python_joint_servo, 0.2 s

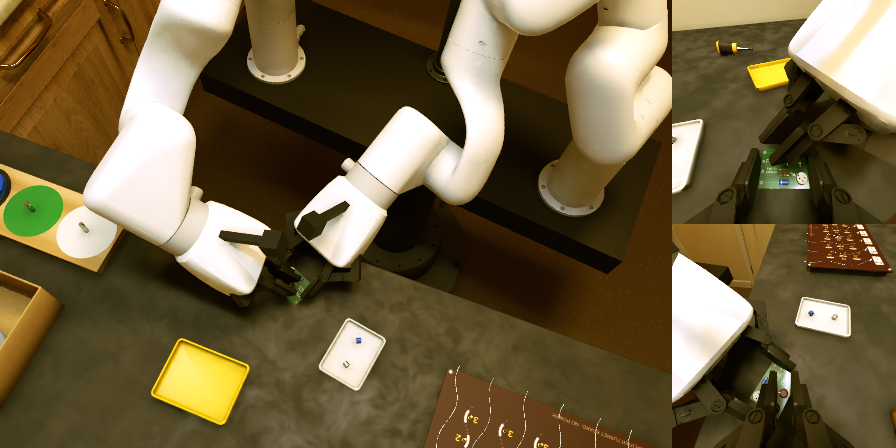R joints 46 25 -35 102 66 75 -119, 550 -18 944, -17 72 -67, 97 23 0, 14. L joints -76 -30 120 143 21 -30 20, 521 -1 924, 83 -25 -50, -29 -96 0, 49. Camera 777 177 1712, -40 -19 -90, -47 88 2
right.servo_j([0.800, 0.431, -0.610, 1.786, 1.150, 1.306, -2.085])
right.gripper.move(0.014)
left.servo_j([-1.329, -0.528, 2.091, 2.491, 0.363, -0.525, 0.344])
left.gripper.move(0.049)

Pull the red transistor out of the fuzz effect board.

right.servo_j([0.800, 0.432, -0.610, 1.785, 1.151, 1.307, -2.085])
left.servo_j([-1.352, -0.538, 2.115, 2.493, 0.353, -0.537, 0.362])
left.gripper.move(0.040)
